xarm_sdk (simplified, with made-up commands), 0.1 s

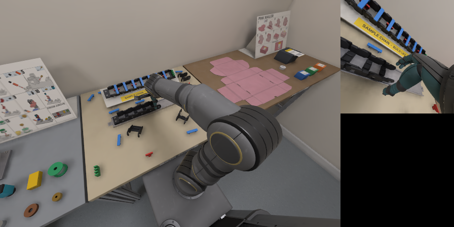R 437 -11 915, -1 1 -100, 94 -35 -1, 70, tips 12 -2 105, 18 80 105, 3 81 105. Base. Head -27 52. Camera 6 124 1375, 55 -29 -78, -46 -89 0
arm.set_servo_cartesian([437.0, -10.5, 915.1, -179.4, -0.2, 69.4])
arm.set_gripper_position(738)
arm.move_thumb(12.4, -2.2, 104.5)
arm.move_index(18.0, 80.3, 105.4)
arm.move_middle(3.4, 80.5, 105.1)
base.move(0.0, 0.0, 0.0)
head.move(-27.3, 51.7)

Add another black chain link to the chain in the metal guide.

arm.set_servo_cartesian([416.0, -29.9, 918.0, -179.4, -0.2, 47.4])
arm.set_gripper_position(736)
arm.move_index(18.0, 80.5, 105.4)
arm.move_middle(3.4, 80.2, 105.0)
base.move(0.2, 0.0, 0.0)
